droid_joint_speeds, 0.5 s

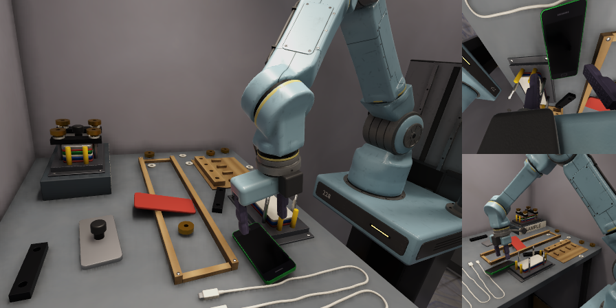R joints 0 38 23 103 -30 64 -80, 505 142 75, -23 -1 -97, 97 2 -23, 64. Torso joints 516. Camera 769 461 318, -42 -84 -34, -91 41 11

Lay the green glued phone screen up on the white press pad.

[-0.05, 0.12, -0.01, -0.13, -0.02, 0.08, -0.01, 0.11, 0.000]
